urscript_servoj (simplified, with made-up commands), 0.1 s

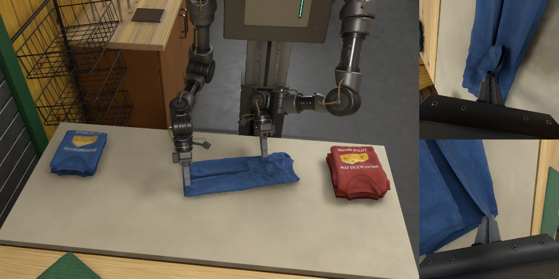R joints -10 0 14 97 -29 -48 -88, 460 -280 33, 60 14 -79, 77 18 62, 3. L joints 37 2 -120 95 5 -101 36, 308 1 50, 63 13 -77, -75 -18 -64, 3. Torso joints 936. Base. Camera 1446 -100 1205, -72 -7 -69, -9 100 0
right: servoj([-0.1678, 0.0077, 0.2480, 1.6886, -0.5005, -0.8447, -1.5344])
right: rq_move(248)
left: servoj([0.6494, 0.0362, -2.0873, 1.6608, 0.0838, -1.7617, 0.6197])
left: rq_move(248)
set_torso([0.936])
set_base([0.000, 0.000, 0.0000])

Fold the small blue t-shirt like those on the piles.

right: servoj([-0.1679, 0.0079, 0.2483, 1.6884, -0.5006, -0.8439, -1.5345])
right: rq_move(243)
left: servoj([0.6410, 0.0272, -2.0893, 1.6606, 0.0819, -1.7794, 0.6190])
left: rq_move(242)
set_base([0.000, 0.000, 0.0001])
